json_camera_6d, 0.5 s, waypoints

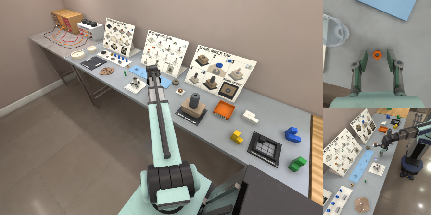R -43 -127 1059, 7 45 89, 97 18 -17, 45. Camera 742, 0 -66 -75
{"arm": {"position": [-0.043, -0.127, 1.059], "rotation": [0.237, -0.876, 0.421, 0.969, 0.182, -0.166], "gripper": 0.045}}

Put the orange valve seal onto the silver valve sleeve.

{"arm": {"position": [-0.042, -0.122, 1.066], "rotation": [0.237, -0.875, 0.422, 0.969, 0.182, -0.167], "gripper": 0.016}}
